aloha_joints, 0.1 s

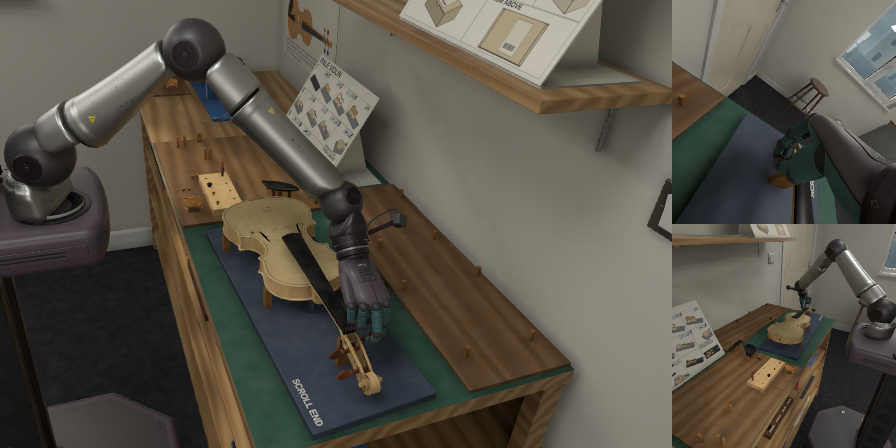R joints 23 53 -8 79 -56 40 107, 558 -391 88, 2 -13 -99, -2 -99 13, 2, tips 16 37 124, 24 52 125, 6 57 124, -10 43 56, -22 42 51. Torso joints 708. Base. Camera 159 -1068 775, 36 78 -52, 92 -37 8
[0.396, 0.933, -0.137, 1.371, -0.976, 0.706, 1.865, 0.02, 0.016, 0.037, 0.124, 0.024, 0.052, 0.125, 0.006, 0.057, 0.124, -0.010, 0.043, 0.056, -0.022, 0.042, 0.051, 0.708, 0.000, 0.000, 0.000]

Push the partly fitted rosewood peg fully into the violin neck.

[0.395, 0.927, -0.142, 1.383, -0.981, 0.700, 1.869, 0.00, 0.017, 0.053, 0.118, 0.021, 0.041, 0.120, 0.006, 0.051, 0.121, -0.011, 0.043, 0.056, -0.022, 0.042, 0.050, 0.708, 0.000, 0.000, 0.000]
